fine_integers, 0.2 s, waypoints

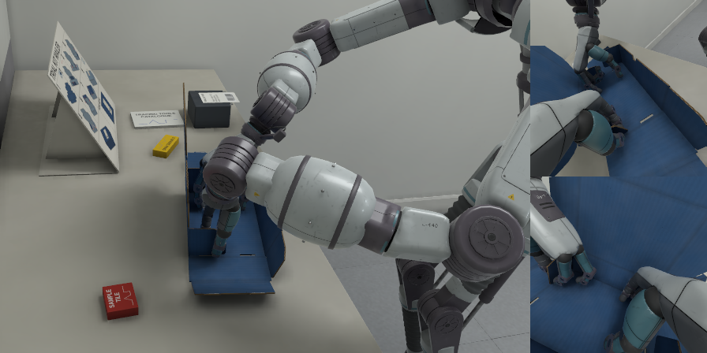R 698 66 22, -1 24 -97, 100 1 -1, 48, tips 22 10 153, 22 104 154, 8 54 92. L 720 248 28, 11 19 -98, -6 98 18, 18, tips 24 -57 151, 31 -76 153, 6 -117 150. Base. Camera 819 1204 772, -16 -85 -50, -99 13 10
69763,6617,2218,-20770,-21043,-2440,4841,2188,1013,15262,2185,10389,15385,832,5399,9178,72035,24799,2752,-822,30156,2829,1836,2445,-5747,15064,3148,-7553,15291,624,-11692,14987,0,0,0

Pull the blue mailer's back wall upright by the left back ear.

69610,6599,-380,-20750,-20913,-2168,4637,2165,1187,15300,2170,10414,15442,836,5403,9106,72301,24919,1359,-784,30213,2952,339,2409,-6678,14568,3031,-6253,14898,624,-11873,15106,5,-1,0
